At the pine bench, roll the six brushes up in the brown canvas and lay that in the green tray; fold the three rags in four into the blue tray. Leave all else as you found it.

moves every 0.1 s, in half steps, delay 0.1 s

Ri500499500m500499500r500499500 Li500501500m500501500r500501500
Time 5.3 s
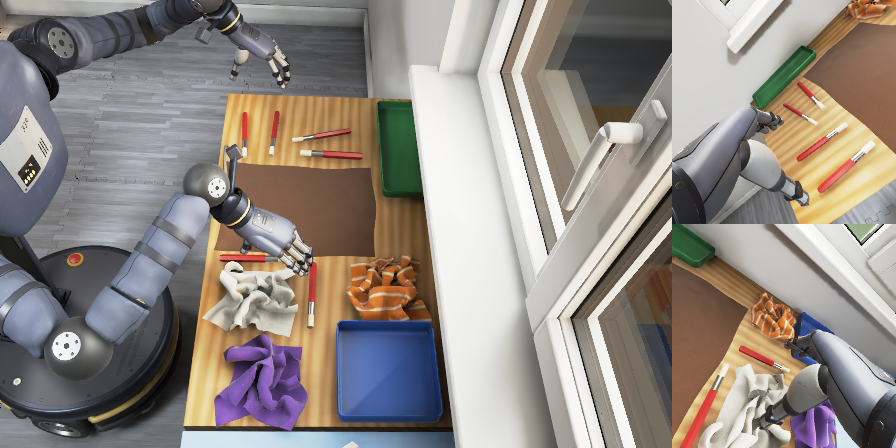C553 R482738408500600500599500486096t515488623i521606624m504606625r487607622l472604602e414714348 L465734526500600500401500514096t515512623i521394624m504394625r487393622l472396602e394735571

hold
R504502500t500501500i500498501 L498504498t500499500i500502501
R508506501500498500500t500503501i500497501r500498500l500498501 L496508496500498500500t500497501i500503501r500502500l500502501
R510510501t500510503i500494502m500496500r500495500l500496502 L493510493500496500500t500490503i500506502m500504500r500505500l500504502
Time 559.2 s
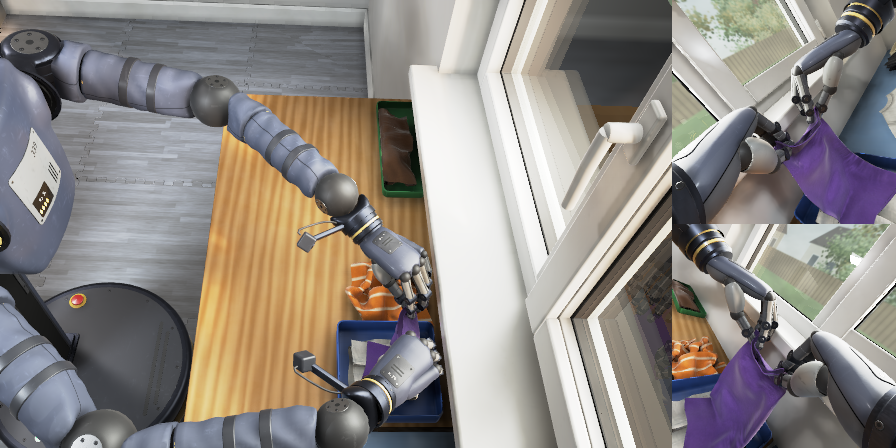C553 R540723353534584542561446558000t515543625i521554627m503550626r487547622l472549610e433704310 L540723374536584459437555555000t515452622i523442627m504443627r488454621l473450609e452697465

R506540501 L506540499
R506540499 L506540501500498498500
R506536499 L506538501
R504536502 L504538500500500500500
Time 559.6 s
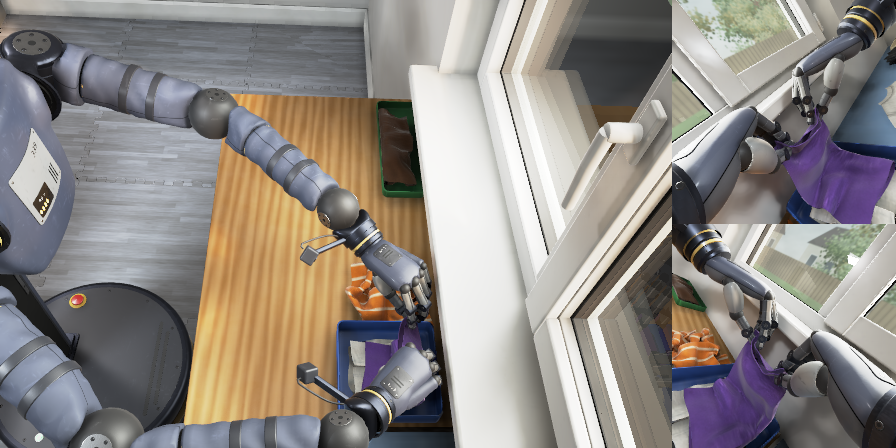C553 R542733353536583543561445556000t515543625i521554627m503550626r487547622l472549610e434709312 L542733374537583458437556554000t515452622i523442627m504443627r488454621l473450609e451702462

R502536500 L502534500
R496534498 L496534500
R488532501498500502500e491508493 L488530499502500502500
R480528502 L482530500
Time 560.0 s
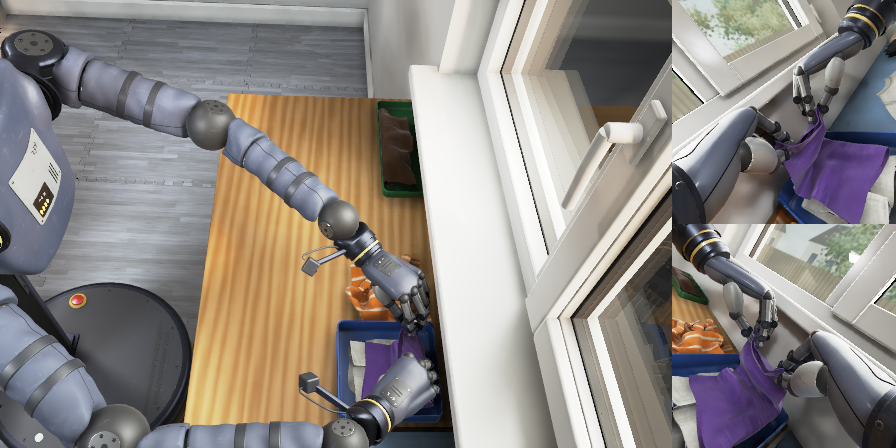C553 R542741353535583543561445556000t515543625i521554627m503550626r487547622l472549610e434713314 L542741374537583458437556554000t515452622i523442627m504443627r488454621l473450609e449707460

R476526501496500502500 L478526500502500504500
R474526499496500504500 L474526501502500504500e502506522
R474524499 L472524499504500504500
R474522499496500502500 L472522501504500504500
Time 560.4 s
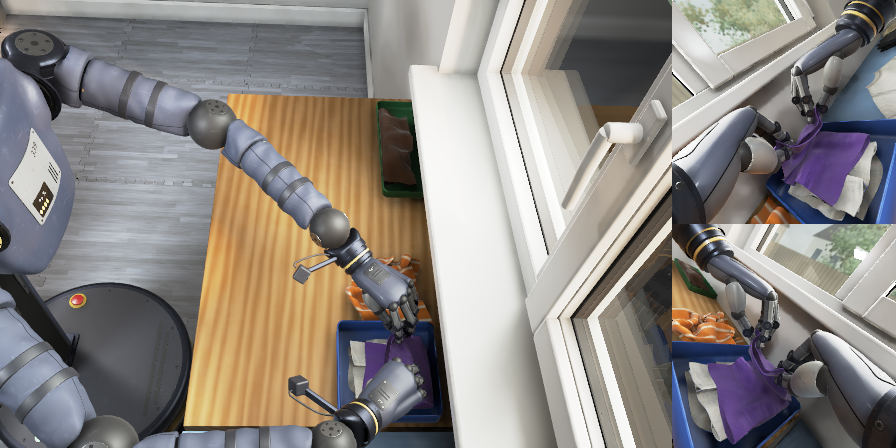C553 R537747353533585541563447558000t515543625i521554627m503550626r487547622l472549610e430715310 L537747374535584460436553555000t515452622i523442627m504443627r488454621l473450609e449709463

R474518501496498502500 L474518499502500504500
R480514500498498502500 L480514500
R486510500498500502500 L486510502500500502500
hold
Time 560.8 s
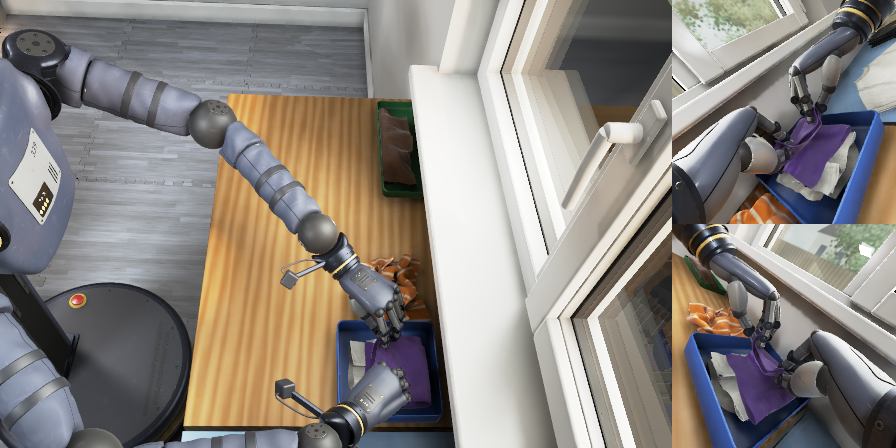C553 R532751353532586540563450559000t515543625i521554627m503550626r487547622l472549610e426717307 L532751374534586462435551556000t515452622i523442627m504443627r488454621l473450609e449713467

R498500500 L498500500
hold
hold
R498504500498502502500 L500504500502500502500
R498510498496504504500 L498510498505498506500
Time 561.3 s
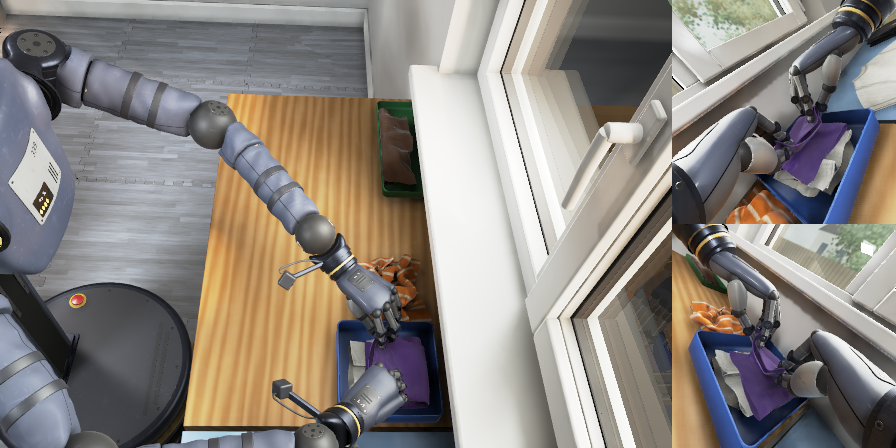C553 R531752352531587539563450559000t515543625i521554627m503550626r487547622l472549610e425717306 L531752374533586462434550556000t515452622i523442627m504443627r488454621l473450609e448714467

R498516496495506507500 L498518498505496508500
R498522496495506509500 L498522498507494509500
R498520498495506509500 L498520500507494509500
R498516498495506509500t502519492 L500516500505494508500r500499500
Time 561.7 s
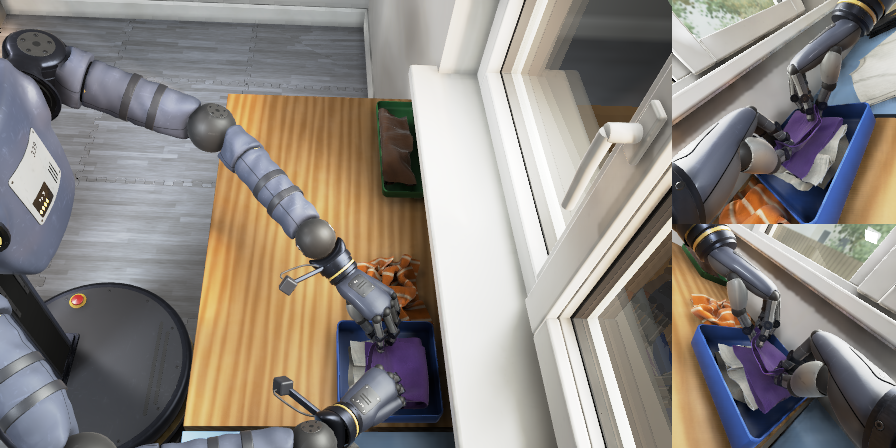C553 R530756352528589535568455558000t515543625i521554627m503550626r487547622l472549610e425716306 L531756374529589466430544556000t515452622i523442627m504443627r488454621l473450609e448714465

R500508500t502513495i500488496m501498498r500502500l500503500 L502508498t501495498i498511496m501505497r500497501l499498500
R502500502t501505498i500494498m501500499r500505500l500504500 L504500498t500504501i498506498m500502498r500492501l499494500
R504498504t500492500i500506499m501509500r500512500l500512500 L504496498t500514502i498499498m500497498r500487501l501492500
R505496506t500498500i499501499m500503500r500506500l500505500 L504498498t500512502i499501498m500500499r500492500l500494500
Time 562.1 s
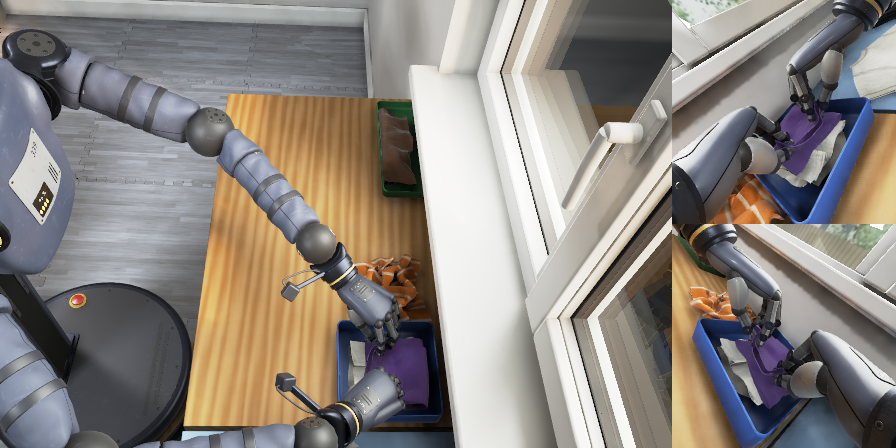C553 R530758352526591533571459557000t515542625i522554627m504552626r487549622l472551610e426715306 L531758374527591468427541555000t515453622i522442627m504443626r488450621l472448609e448714462

Rt500489499i499510497m500511499r500508499l500512500 L504498498t501516501i499494499m500493500r500491500l500493500
R502498504t500497500i500503499m500502500r500502500l500503500 L504496496t500507500i500496500m500497500r500496500l499494500
Rt500491500i500509500m500508500r500509500l500509500 L502496498t500507500i500493500m500494500r500493500l500492500
R498496500t500496500i500504501m500503500r500506500l500504500 L498496502m500496500l500494500
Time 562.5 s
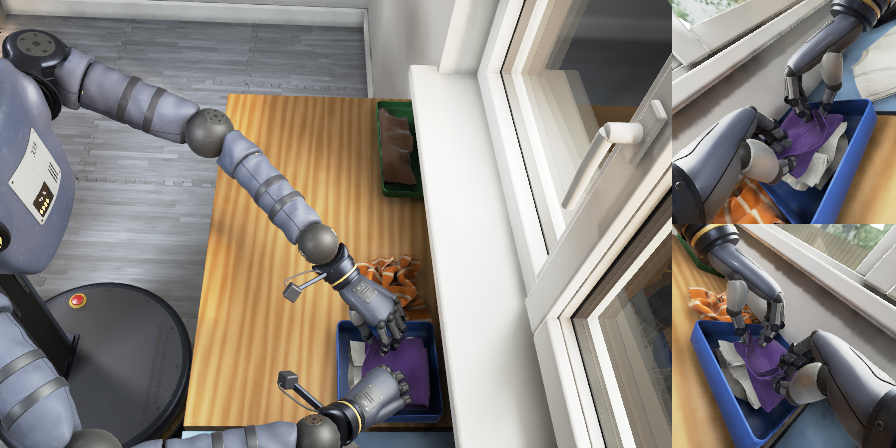C553 R531757353526591532571459557012t515534624i521560624m504560625r487559621l472562610e426715307 L532757373527591468428541555016t515469624i521439625m504438625r488439622l473438609e448713460

R489496495t500494500i500505501m500506500r500507500l500506499 L491498507i500496500m500496500r500496500l500495500
R483498490t500497500i500502500m500503500r500503500l500502499e484492482 L481498512t500502500i500497500m500497500r500497500l500497500
R478498484t500497500i500502500m500503500r500503500l500503500 L477496515l500498500
R476496485t500498500i500502500m500502500 L478498517
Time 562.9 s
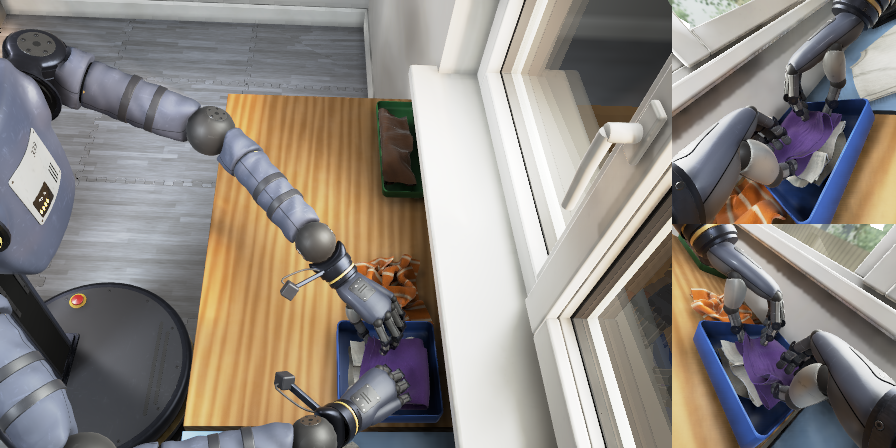C553 R529757352526591532571459557022t515528625i521565626m504566625r487566622l472568609e425714305 L530757374527591469428541555024t515472624i521434625m504434625r488434622l473432609e448714464

R481500488 L479500514l500499500
R487500491 L485498510
hold
L498500500
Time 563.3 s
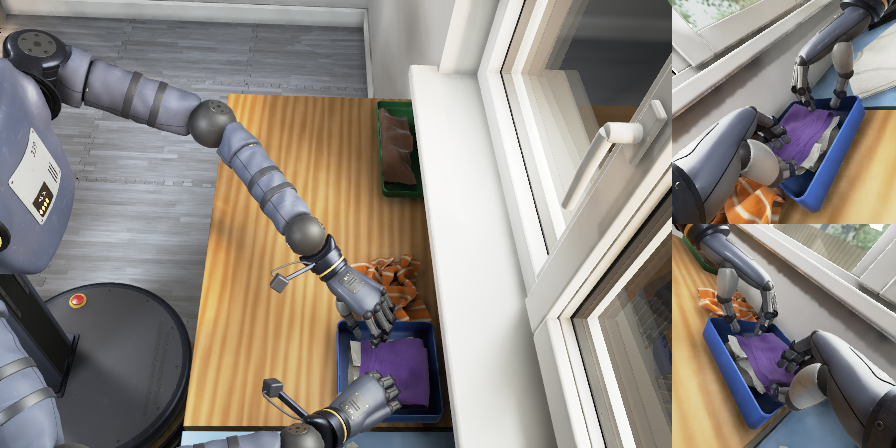C553 R525757349526591532571459557026t515527624i521567626m504567625r487568621l472570609e421714301 L526756377527591468428541555025t515473624i521433625m504433625r488433622l473430609e448716470

hold
hold
R498488500 L498490502t500501500m500499500r500499500
R496476498t500499500i500501500m500501500r500501500l501501500 L494478503t500502500i500498500m500498500r500498500l500498500e505486511
R492460497500502498500 L493460507502498498500
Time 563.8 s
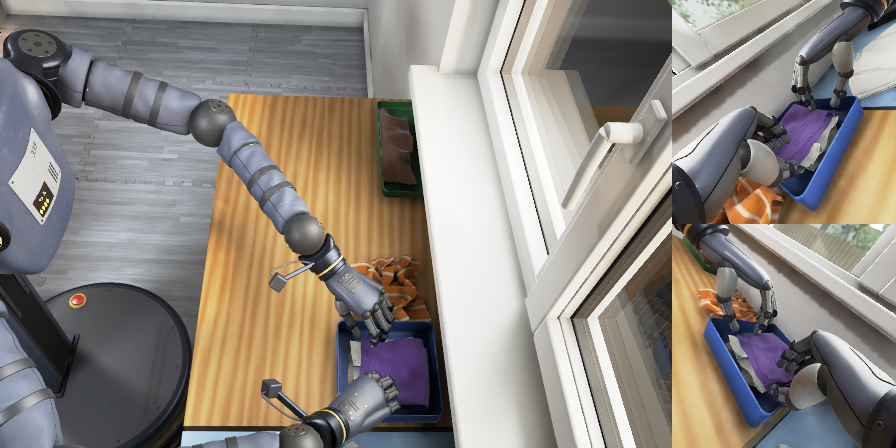C553 R525756349526591533571459557026t515527624i521567626m504567625r487568621l472570609e421713300 L525756377527591469427541555026t515473624i521433625m504433625r488432622l473430609e448716471

R488448501500502496500t500498500i500502500m500501500r500502500l500502500 L489450511t500502500i500498500m500498500r500498500l500498500
R483452510500502496500m500501500 L485450524500498498500
R480462522500502496500t500498500i500502500m500502500r500502500l500502500 L480458538500498496500t500502500i500498500m500498500r500498500l500498500
R478476537499504494500 L478472555499498494500
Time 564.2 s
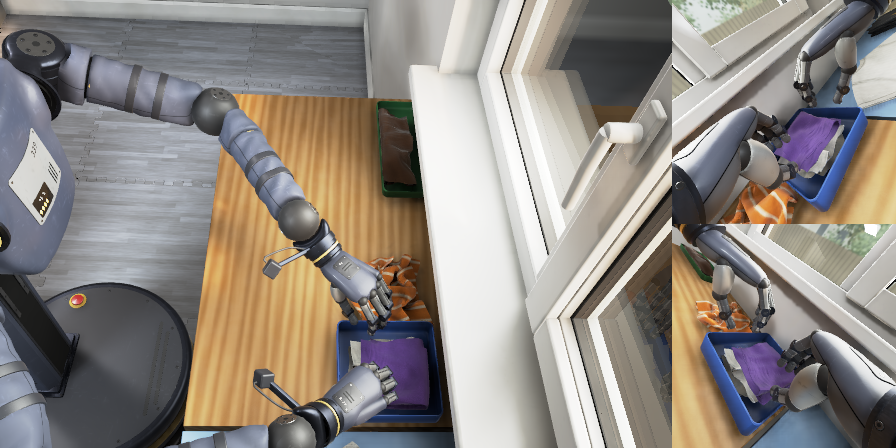C553 R523746349528590532571458556029t515525624i521569626m504569625r487569621l472572609e418709297 L523746380529591469427542555030t515476624i521431625m504430625r488430622l473428609e449713477

R475486547501504494500t500497500i500502500m500503500r500502500l500502500e491478487 L475482565500496496500t500502500i500498500m500498500r500498500l500498500
R475490551502504496500m500502500 L474488571500496496500
R474494553502504496500t501497500i500502500m500502500r500502500l500502500 L476490571500496496500t500502500i500498500m500498500r500498500l500498500e480504575
R476500555500504496500 L480494571500496496500r500499500e479500569
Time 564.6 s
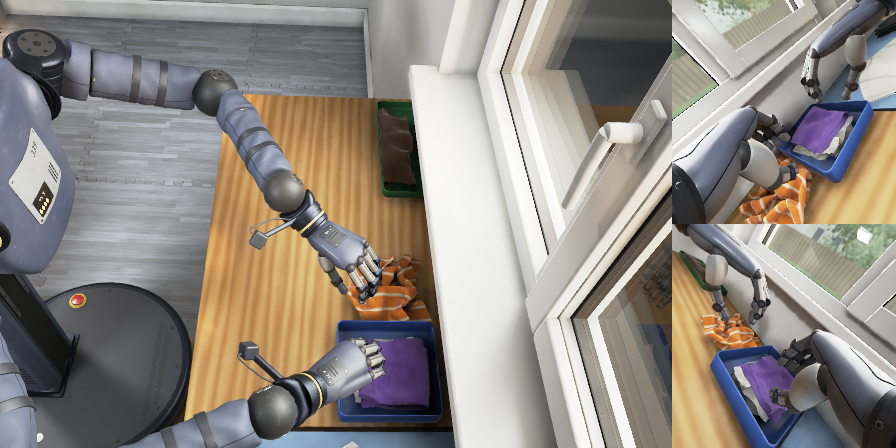C553 R518742358533589531571455554034t514523624i521571626m504572625r487572621l472573609e415704294 L518741394534589470428545553034t515477624i521429625m504428625r488428622l473426609e446714492

R480504557t500498500i500502500m500502500r500502500l500502500 L481500568t500502500r500499500l500498500
R484508560500502498500t500499500 L483510568502498498500r500499500
R487514564t500498500i500502500r500502500l500502500 L488516570t500502500i500499500m500499500r500498500l500498500
R487516566498502498500m500501500 L490518570502498500500
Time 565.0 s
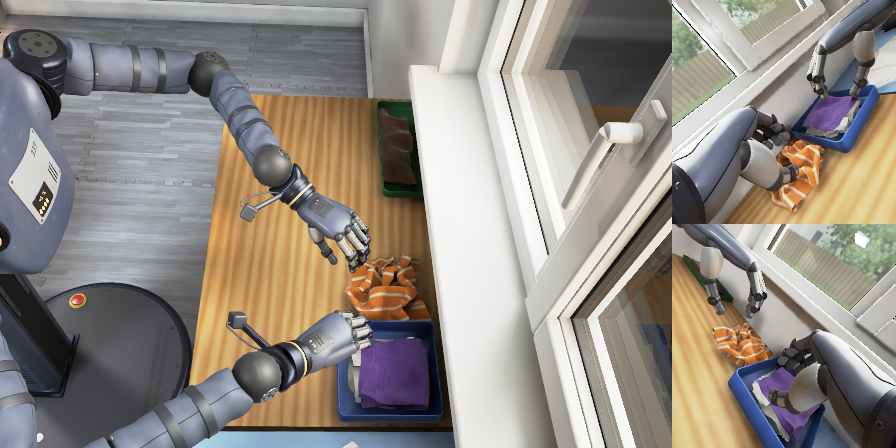C553 R513743371536588530571453553038t515521624i521573626m504573625r487574622l472575609e417702294 L514741409537588471428547551037t515479624i521427625m504427625r488426622l473424609e441715507

R489516562498504498500i500502500m500501500r500502500l500502500 L489518568502498500500t500502500i500498500m500498500
R490514559t500499500m500501500r500501500 L491516565502498500500r500499500
R490514555498502498500t500499500m500501500 L493516561502498500500e471492545
R492510541498502498500 L493512545502498500500e478492535
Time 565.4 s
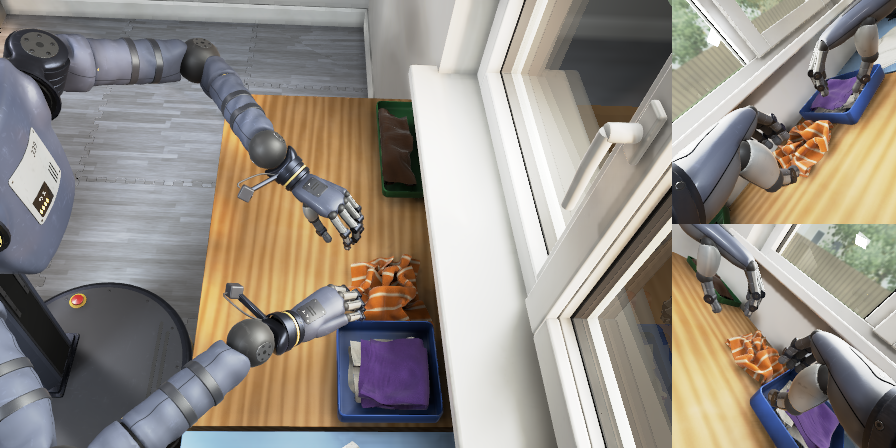C553 R511746385537588529572453552041t515519624i521575626m504575625r487576622l472577609e421711300 L511745424538588473427547550041t514481624i521425625m504425625r487425622l473423609e434716519

R495506525 L495506529
R497504510 L497504512
hold
hold
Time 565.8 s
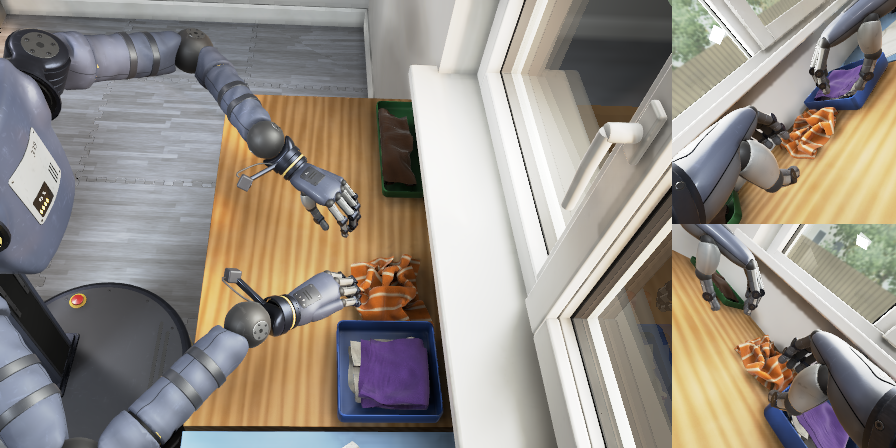C553 R510748391538588527572453552042t515519624i521575626m504575626r487576622l472578609e423715303 L510747432538589474427546550042t514481624i521425625m504425625r487424622l473423609e430715524

R500500500
hold
R496500498 L504502500502502502500
R494500497498498502500 L508504501505506506500
R487498493496498504500 L514508500509512511500
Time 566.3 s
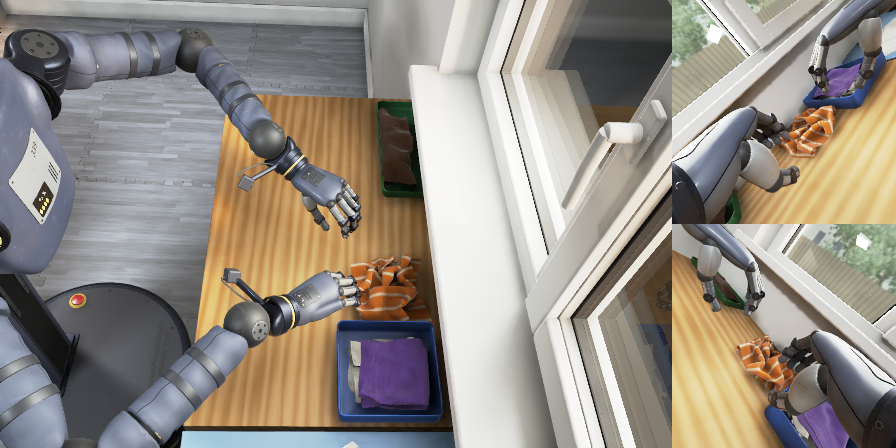C553 R509748391538589527572453552042t515519624i521575626m504575626r487576622l472578609e423716303 L511747432537589475427545551042t514481624i521425625m504425625r487424622l473423609e430714524

R483496492497496506500 L520512502512516517500
R479498490497496506500 L522512502514516519500
R479498490495496507500 L523512504516516518500
R479498490495496507500 L523514504516518516500
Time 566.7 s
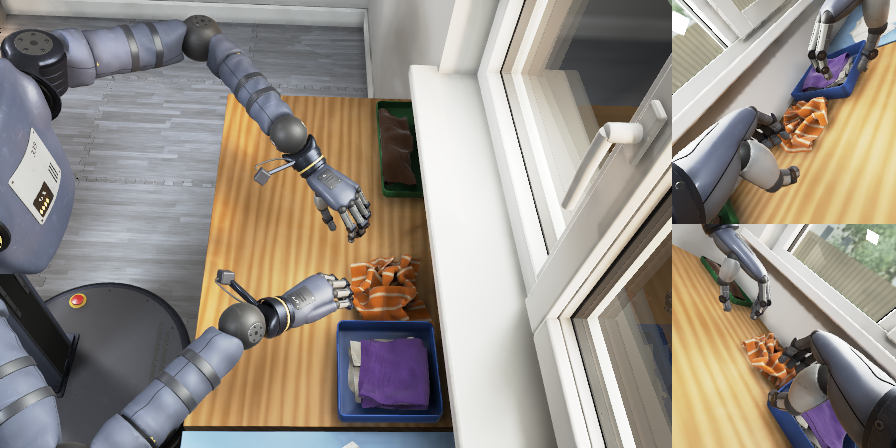C553 R505748389533591526572458555042t515519624i521575626m504575626r487576622l472578609e422712301 L515750432523595480429530563042t514481624i521425625m504425625r487424622l473423609e436704521

R479498490495496507500 L525514503516518516500
R479498490495496507500 L522514502518518516500
R479496490495496507500 L520514498518518516500
R479498490495496507500 L519518494518516514500
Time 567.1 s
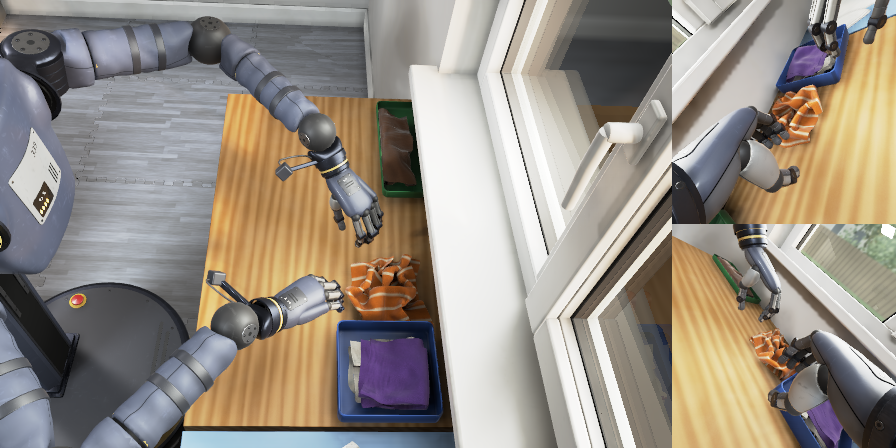C553 R500747387528593523572464559042t515519624i521575626m504575626r487576622l472578609e420709299 L519754433509599491436513576042t514481624i521425625m504425625r487424622l473423609e443698512

R481498492495496507500 L517522492518516514500
R485498494496496504500 L513524491517512512500
R491498495 L511524489515508510500
L507522491511506505500
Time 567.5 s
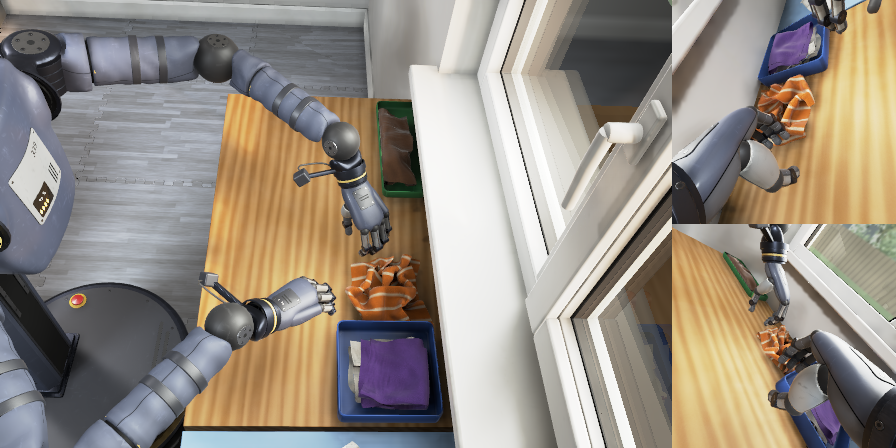C553 R496747385524595520572469562042t515519624i521575626m504575626r487576622l472578609e419706297 L523759432498600503444496582042t514481624i521425625m504425625r487424622l473423609e448699499

L502522496506504501500
L500522500
L500520500500500500500
L502516500e501502494
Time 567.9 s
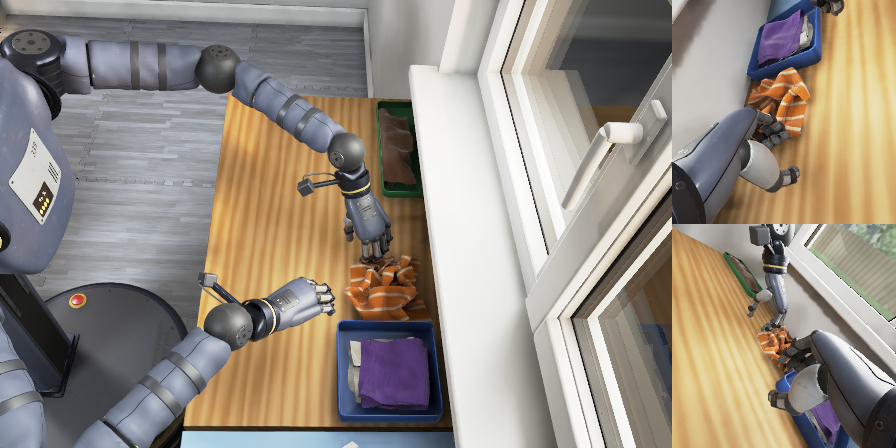C553 R496747385524595520572469562042t515519624i521575626m504575626r487576622l472578609e419706296 L523764431496600507446492584042t514481624i521425625m504425625r487424622l473423609e449701493

L500510500
hold
R498500500
L500500500
hold
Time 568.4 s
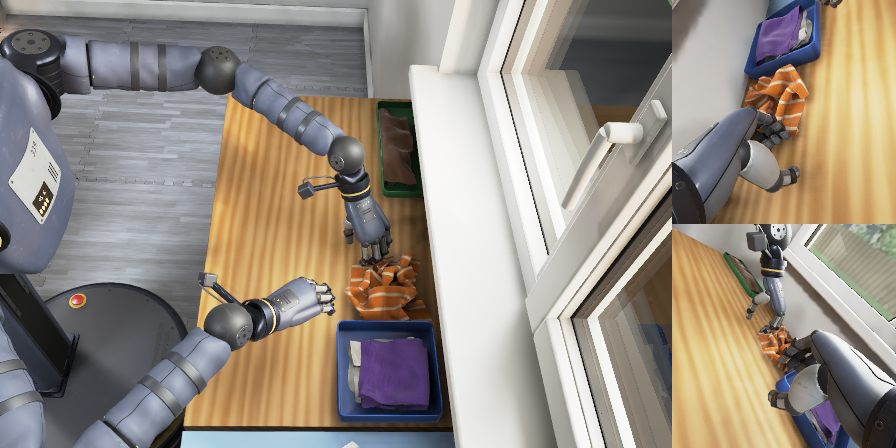C553 R496747385524595521572469562042t515519624i521575626m504575626r487576622l472578609e419706296 L523765431496600507446492584042t514481624i521425625m504425625r487424622l473423609e450701493

hold
L504496500502508502500
L510492499502516502500
L514490498502522502500
L514492496502526502500
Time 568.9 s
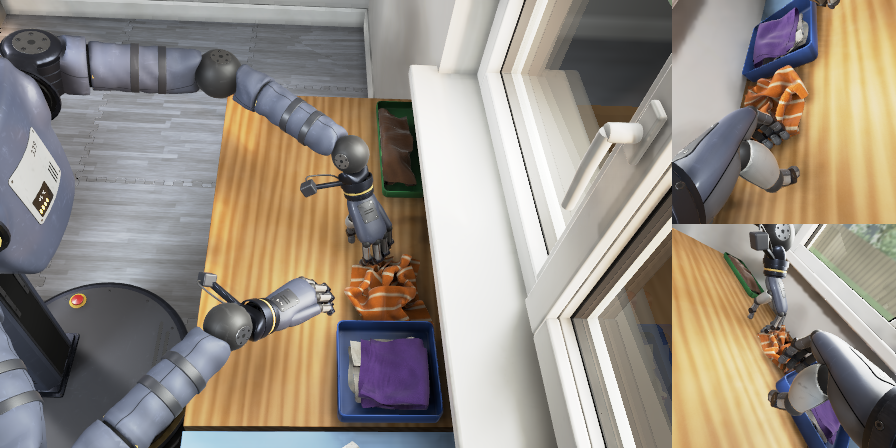C553 R496747385524595520572469562042t515519624i521575626m504575626r487576622l472578609e418706296 L524765431496600508451491587042t514481624i521425625m504425625r487424622l473423609e450702490

L515494494502528502500
L515500492504526502500
L513504493504520500500
L506508495502512500500
